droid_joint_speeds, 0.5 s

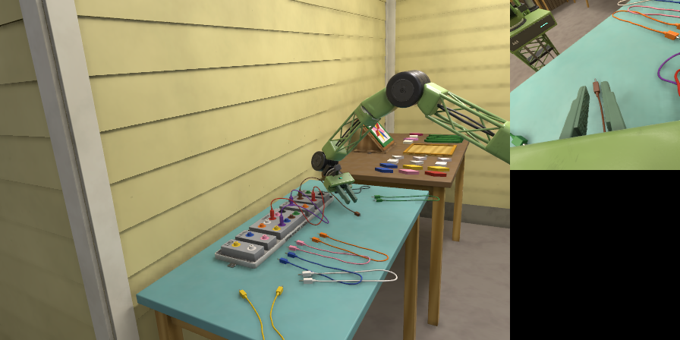R joints 8 55 81 26 99 20, 829 2 867, -69 52 -50, 60 80 0, 22. Torso joints 554. Base. Camera 360 1349 1400, 54 -80 -26, -84 -54 -8

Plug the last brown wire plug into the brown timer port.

[-0.03, 0.02, 0.16, 0.00, -0.17, -0.08, 0.79, 0.000, 0.000, 0.000, 0.000]
